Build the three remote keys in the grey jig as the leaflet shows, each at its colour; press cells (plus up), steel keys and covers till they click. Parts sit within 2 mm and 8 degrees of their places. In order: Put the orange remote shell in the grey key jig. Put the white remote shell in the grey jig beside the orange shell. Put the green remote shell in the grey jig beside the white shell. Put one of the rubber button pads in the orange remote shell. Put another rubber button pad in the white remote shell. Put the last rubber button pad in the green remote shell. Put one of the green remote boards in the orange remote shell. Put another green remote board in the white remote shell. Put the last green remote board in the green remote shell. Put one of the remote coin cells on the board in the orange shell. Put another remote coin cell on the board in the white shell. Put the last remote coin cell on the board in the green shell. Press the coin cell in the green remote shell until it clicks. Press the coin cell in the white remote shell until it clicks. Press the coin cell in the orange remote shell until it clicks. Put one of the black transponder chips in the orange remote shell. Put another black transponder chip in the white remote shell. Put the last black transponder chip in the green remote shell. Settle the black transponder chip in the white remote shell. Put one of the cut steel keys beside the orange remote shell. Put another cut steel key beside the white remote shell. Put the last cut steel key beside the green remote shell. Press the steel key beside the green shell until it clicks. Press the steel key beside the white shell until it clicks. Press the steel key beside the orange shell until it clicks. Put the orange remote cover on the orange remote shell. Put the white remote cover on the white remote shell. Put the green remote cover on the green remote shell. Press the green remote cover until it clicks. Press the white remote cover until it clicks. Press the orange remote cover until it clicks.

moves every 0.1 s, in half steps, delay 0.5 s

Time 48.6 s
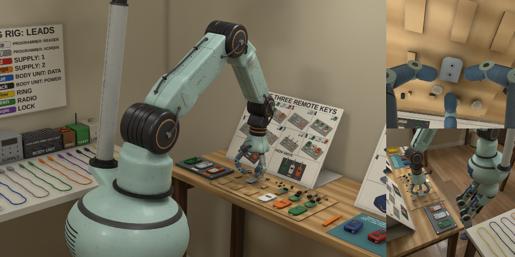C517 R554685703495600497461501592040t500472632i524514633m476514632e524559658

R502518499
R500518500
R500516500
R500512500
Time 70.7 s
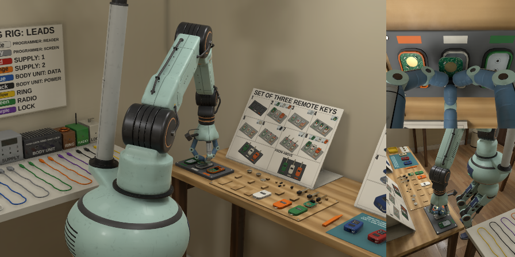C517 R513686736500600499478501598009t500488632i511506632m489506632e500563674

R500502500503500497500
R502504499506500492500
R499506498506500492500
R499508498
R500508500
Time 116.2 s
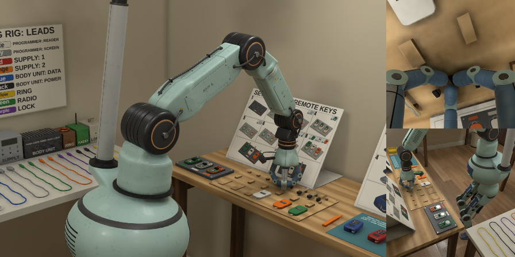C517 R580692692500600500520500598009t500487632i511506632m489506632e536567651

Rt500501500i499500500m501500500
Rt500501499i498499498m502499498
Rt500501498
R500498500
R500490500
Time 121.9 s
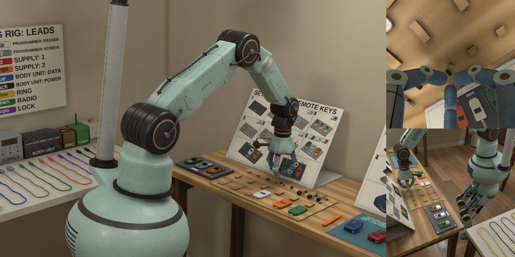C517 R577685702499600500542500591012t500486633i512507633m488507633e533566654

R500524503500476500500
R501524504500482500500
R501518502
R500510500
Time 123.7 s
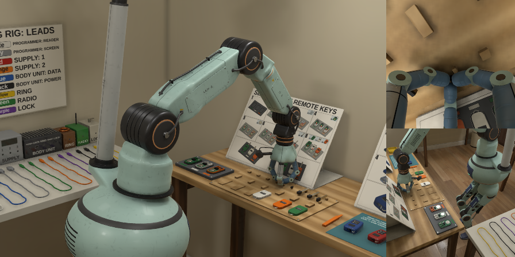C517 R580692702500600500532500595005t500490633i509506634m491505634e535571656

hold
R485492510
R464486519
R439484533
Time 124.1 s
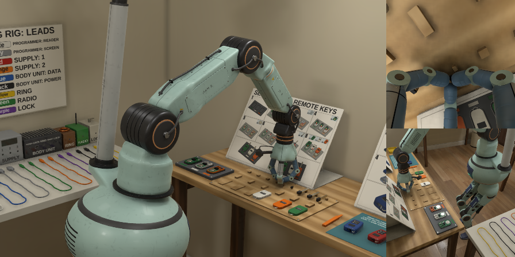C517 R580691702500600500532500595005t500489633i510505633m491505633e535570655

R421484545
R410484551t500502499m502499499
R407488551
R407490551
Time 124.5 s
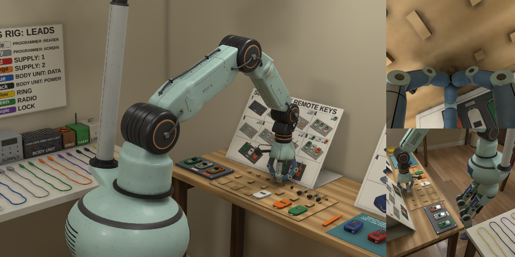C517 R578690703500600500532500595005t500489632i510505633m491505633e534569656

R409492550
R410492551
R409494550
R407496551
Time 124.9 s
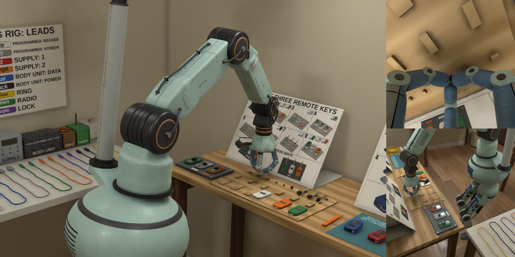C517 R560686713500600500532500595005t500489632i510505633m491505633e526564660

R407500551
R418506545
R431510539
R458512525
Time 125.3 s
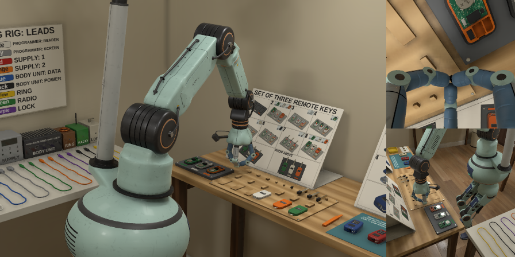C517 R543685723501600500532500595005t500490633i509505633m491505633e515562666

R481514511
R494510502
R500504500
hold
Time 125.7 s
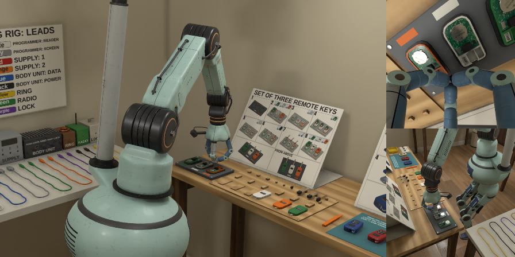C517 R522685735500600499532500595005t500490633i509505633m491505633e505563672

hold
R500504500
R500508500
R500508500500498500500
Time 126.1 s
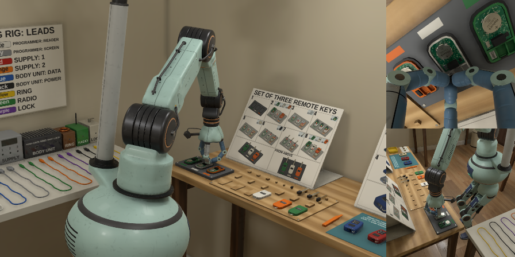C517 R518687737500600500532500595005t500490633i509505633m491505633e502566675

R500504500
R500502500
hold
hold
hold
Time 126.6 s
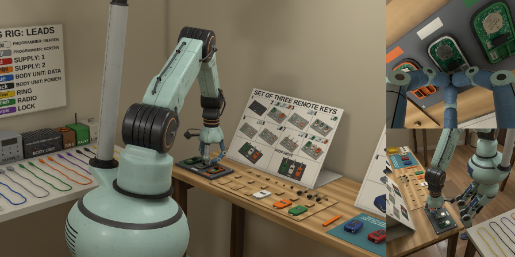C517 R518688737500600500532500595005t500490633i509505633m491505633e502566675

Rt500501499i499499499m501499499
Rt500499500i499500500m501500500
Rt500498500i502501500m498501500
Rt500497500i503502500m497502500
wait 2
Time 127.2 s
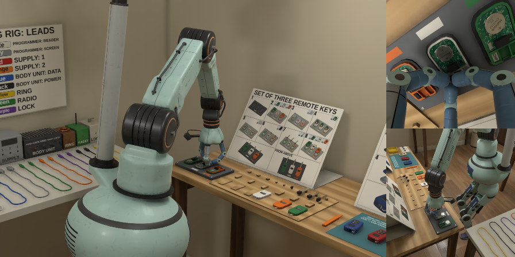C517 R518689737500600500532500595005t500490633i509505633m491505633e503567675

R500496500t500499500
R500488500
R514480491500504500500
R535474476500512500500
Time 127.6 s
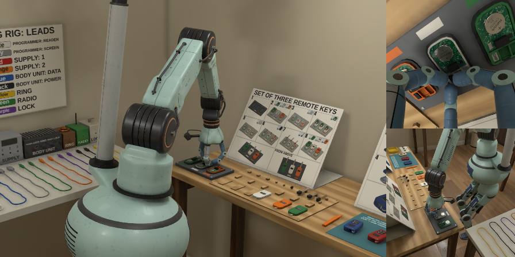C517 R518689737500600500532500595009t500487632i511506633m489506633e503567675

R562472459500520500500
R588478443500524500500
R600486433500526500500
R603492430500528500500
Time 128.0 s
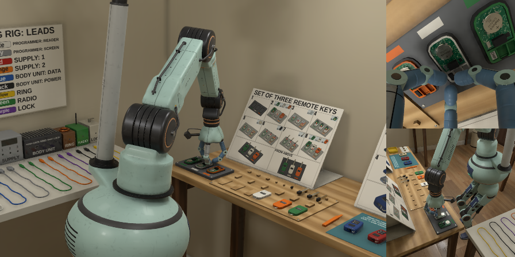C517 R518687737500600500532500595012t500486632i512507633m488507633e502566675

R604496432500532500500
R604498432500532500500
R603500430499532498500
R603504430499532498500
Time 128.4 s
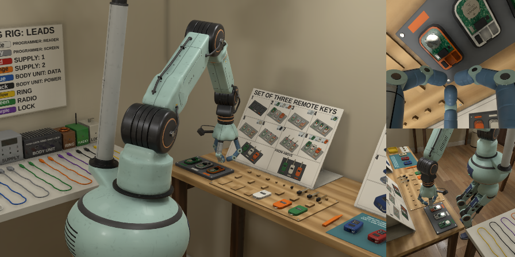C517 R533682727500600500546500589012t500486632i512507633m488507633e509560669

R604508432500532500500
R604510432500530500500
R595512436499528498500
R579516448499524498500
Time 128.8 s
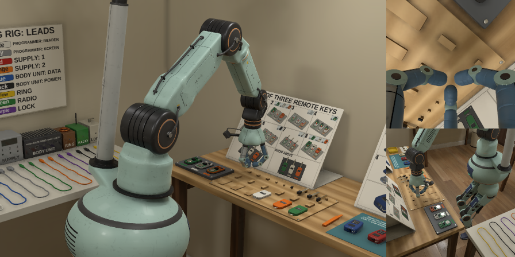C517 R555681712500600501565500576012t500486632i512507633m488507633e520558660

R555518462499520498500
R529518481499514498500
R509514495499508498500
hold
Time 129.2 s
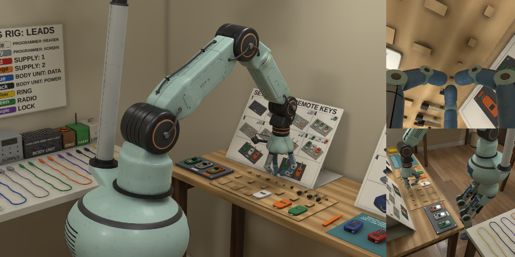C517 R575683698499600501580500560012t500486632i512507633m488507633e531561652

R500500500
hold
hold
R500500500500480500500
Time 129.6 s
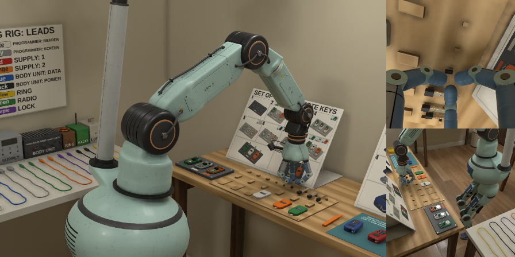C517 R588686689500600500588500548012t500486632i512507633m488507633e538565648

R500498500500458500500
R499496498500444500500
R499496498500436500500
R499498498500430500500
R497498497500432500500
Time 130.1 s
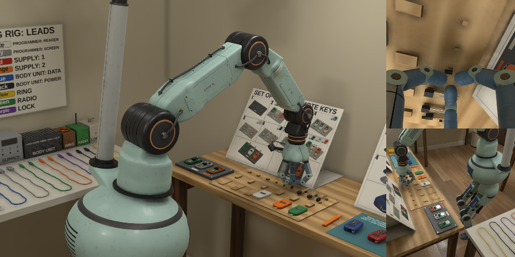C517 R588687689500600500588500547012t500486632i512507633m488507633e538566648

R497498497500440500500
R499500498500452500500
R499502498500472500500
hold
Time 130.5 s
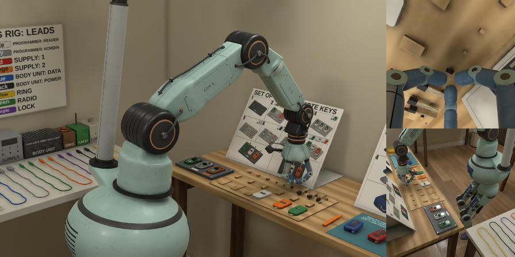C517 R588686689500600500564500577012t500486632i512507633m488507633e538565648

hold
hold
R498508501500504500500
R500516503500506500500
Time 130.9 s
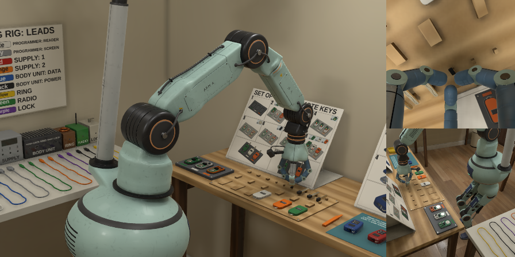C517 R587686689500600500527500596012t500486632i512507633m488507633e538565648

R501518502
R500516500500502500500
R500512500
R500508500
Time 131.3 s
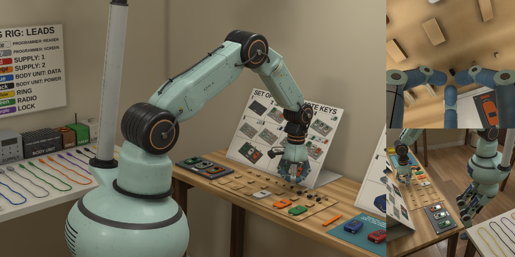C517 R587686689500600500520500598012t500486632i512507633m488507633e538565647

hold
hold
hold
Rt500505500i495497500m505497499
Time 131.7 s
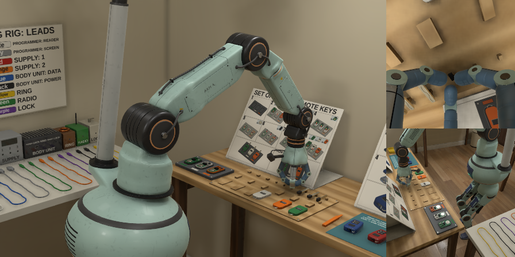C517 R587690689500600500523500597012t500486632i512507633m488507633e539567648

hold
Rt500505500
Rm502499500
Rt500501498i498499498m502499498
hold
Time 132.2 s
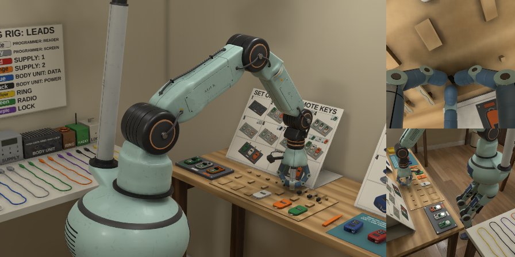C517 R587691689500600500523500597012t500486632i512507633m488507633e539568649

R500498500
R500488500
R486480509
R466474525
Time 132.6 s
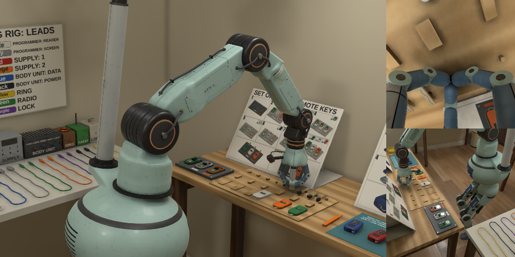C517 R587691689500600500523500597005t500490633i509505634m491506634e539567649

R441472544
R416476562498502501500
R401484572
R396490576500502500500
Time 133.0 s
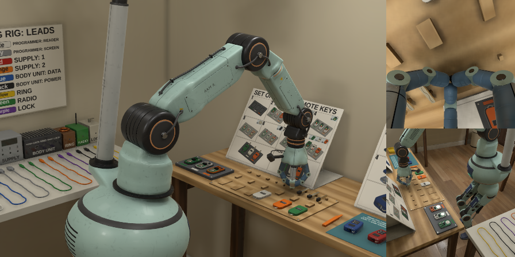C517 R587689689500600500523500597005t500489632i509505633m491505633e539567648

R399494576500504500500
R399496576
R396498576501502502500
R398498574501502502500
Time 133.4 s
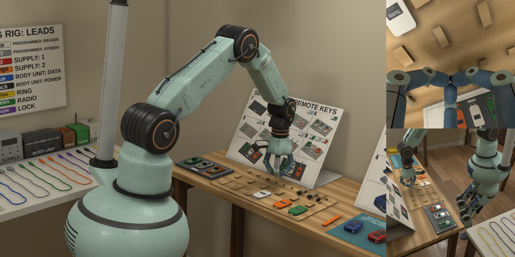C517 R575684698500600500523500597005t500489632i509505633m491505633e531561652

R398500574501502502500
R398504574501502502500
R400506573501502502500
R398508574501502502500
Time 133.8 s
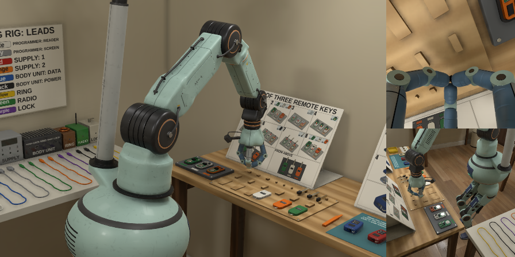C517 R550682717500600499526500597005t500489632i509505633m491505633e520560661

R408510568
R422514557500502500500
R447516539
R473516520
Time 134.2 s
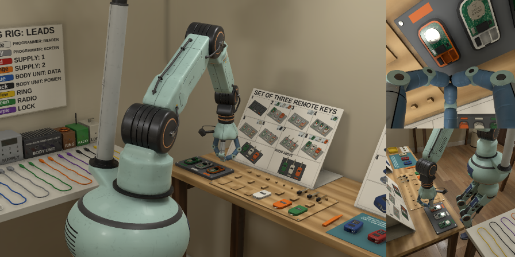C517 R528683733500600500527500596005t500489632i509505633m491505633e509562670

R492512506
R498506501
hold
R500500500501500502500
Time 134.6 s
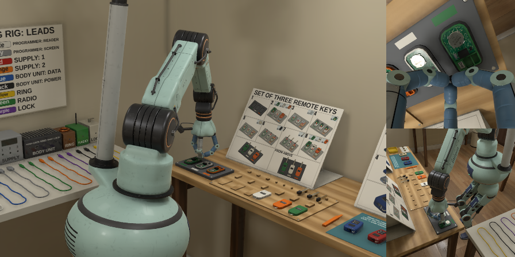C517 R511685746500600499529500596005t500489632i509505633m491505633e498569678

hold
hold
R500504500t500501500m503498498
R500508500
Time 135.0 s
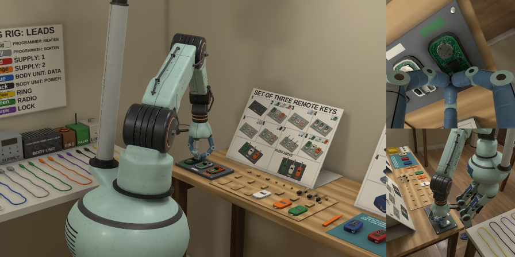C517 R507687749500600500529500596005t500489632i509505633m491505633e496572680

R500508500
hold
R500502500
hold
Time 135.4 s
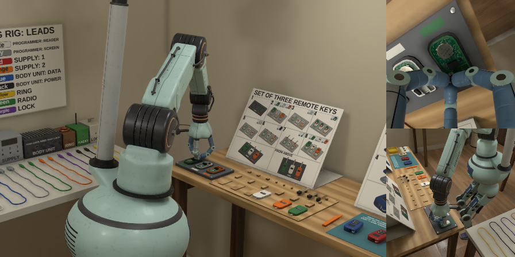C517 R507687749500600500529500596005t500489632i509505633m491505633e496572680

hold
hold
Ri499500500m501499499
Rt500501500i499500500m501500500
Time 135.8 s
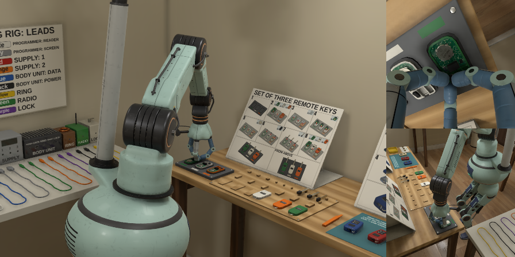C517 R507689749500600500529500596005t500489633i509505633m491505633e496573680

Rt500498500i502501500m498501500
Rt500496500i503502500m497502500
hold
Rt500498500i502501500
R500496500
R500488500
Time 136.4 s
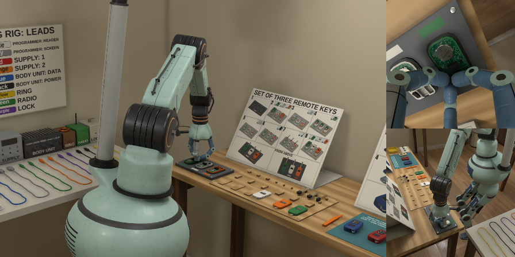C517 R507689749500600500529500596005t500489633i509505633m491505633e496573681

R511476494500492500500
R529458489500476500500
R550456482500460500500
R565466475499450498500
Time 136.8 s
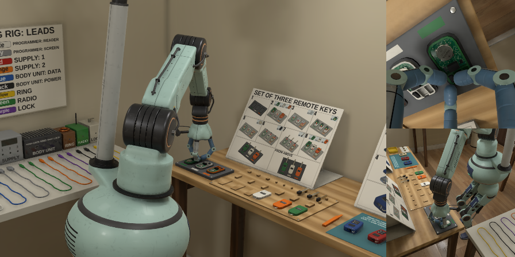C517 R507689749500600500529500596012t500486633i512507633m488507633e496573681

R560484476499448498500
R543498483500454500500
R522506492500468500500
R509504498499484498500
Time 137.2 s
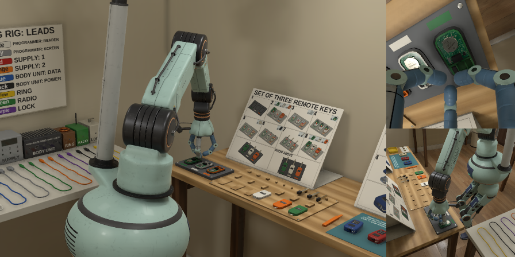C517 R510684747500600500521500598012t500486633i512507633m488507633e497569678

hold
R500500500500500500500
hold
hold
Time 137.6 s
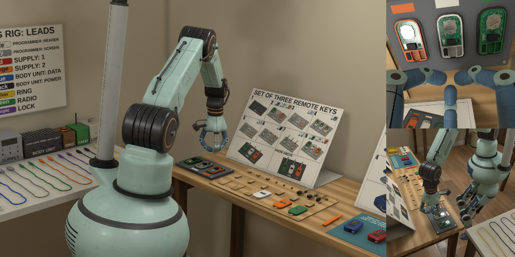C517 R522679743500600500485500599012t500486633i512507633m488507633e503566674

R487506487500518500500
R476512478500536500500
R476520478500546500500
R482526481500552500500
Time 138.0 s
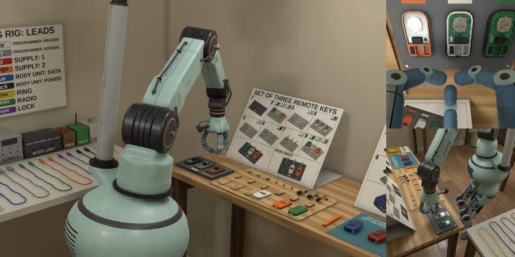C517 R523680742500600500478500597012t500486633i512507633m488507633e504566674

R488526489500550500500
R496522495500540500500
R499518498500524500500
R500514500
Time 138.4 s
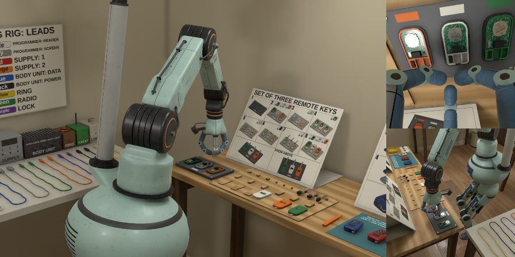C517 R521681740500600500491500600012t500486633i512507633m488507633e503564674

R500510500
R500508500
hold
hold
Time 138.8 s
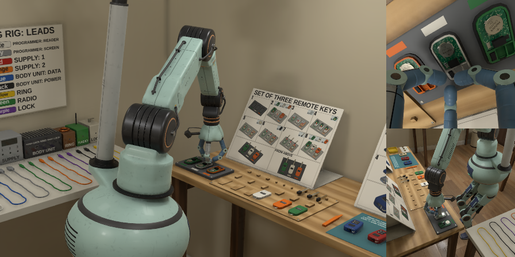C517 R518687737500600500528500596012t500486633i512507633m488507633e502565675

R500500500
hold
Rt500506500i495497500m505497500
hold
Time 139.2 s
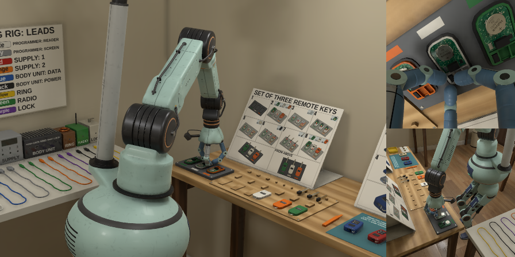C517 R518689737500600500530500596012t500486633i512507633m488507633e503567675

hold
Rt500505500i495497500m505497500
Rt500501500i498499499m502499499
Rt500501499i497499497m503499497
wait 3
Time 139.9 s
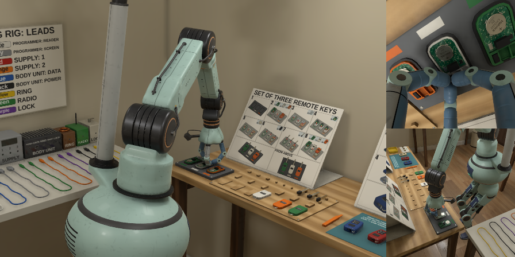C517 R518689737500600500530500596004t500491633i509505633m491505633e503567675

hold
Rt500498500i499499499m502499499
Rt500495500i502501499m499501499
Rt500494500i503502499m497502499
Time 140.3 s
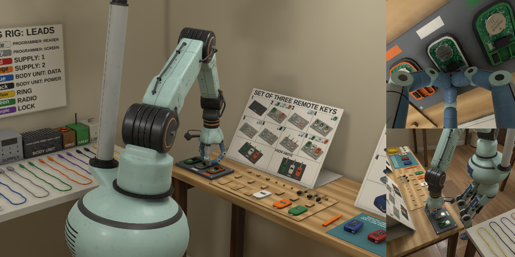C517 R518689737500600500530500596002t500493632i509505633m491505634e503567675

Ri504502500
hold
R500498500i501501500
R500492500
R500484500500498500500
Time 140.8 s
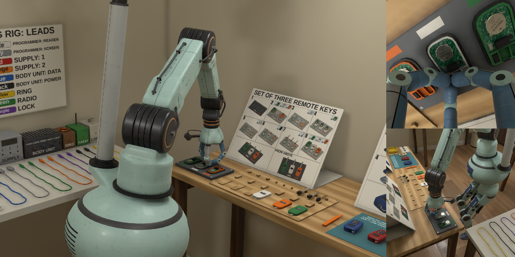C517 R518689737500600500530500596005t500490632i509505632m491505633e503567675

R504472502500482500500
R509464508500466500500
R516464516500454500500
R519470520500448500500
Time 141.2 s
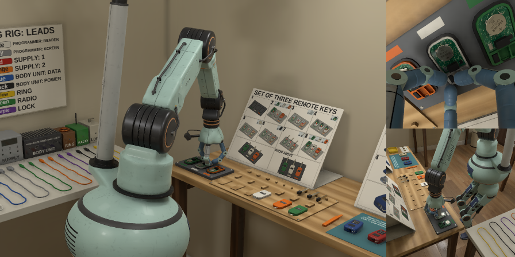C517 R518689737500600500530500596011t500486632i512507633m488507632e503567675

R519484520500450500500
R514498517500460500500
R508504509500476500500
hold
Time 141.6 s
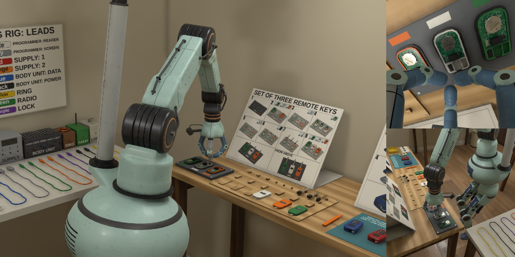C517 R519683738500600500517500599011t500486632i512507632m488507632e502564674

hold
R500500500
R502500499t500497500i503501500m497502500
R514500486
